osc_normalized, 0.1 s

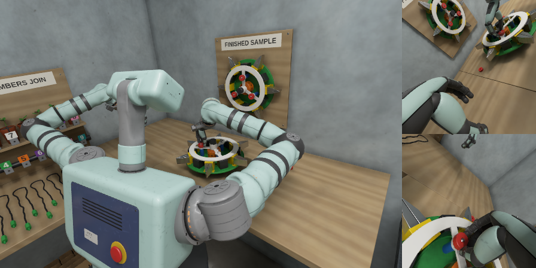R 513 40 951, 0 1 -100, 60 80 1, 6, tips 9 30 102, 19 55 106, 4 41 99. L 468 366 1020, -1 0 -100, -82 57 0, 49, tips 13 -9 104, 20 -70 105, 5 -70 105. Base. Camera -178 -394 1363, 77 49 -41, 49 -87 -11

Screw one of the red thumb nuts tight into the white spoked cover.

[0.000, 0.000, 0.000, 0.000, 0.006, 0.013, 1.00, -0.009, -0.056, 0.022, 0.010, 0.041, 0.013, -0.001, 0.008, 0.006, 0.003, -0.001, -0.001, 0.000, 0.000, 0.000, -0.20, 0.000, 0.000, 0.000, 0.000, 0.000, 0.000, 0.000, 0.000, 0.000, 0.000, 0.000, 0.000]
